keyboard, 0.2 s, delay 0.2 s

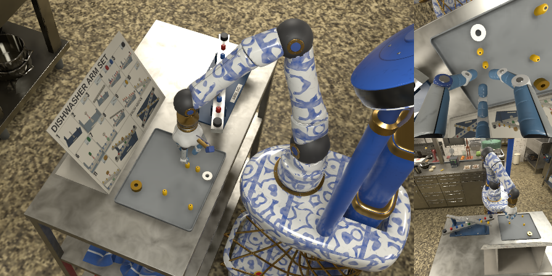R -22 1285 817, 1 100 0, -96 1 -29, 25, tips 0 -20 146, 18 11 147, -18 10 147. Base. Camera 1360, 2 83 56, 100 -3 0

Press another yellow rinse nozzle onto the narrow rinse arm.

> f1
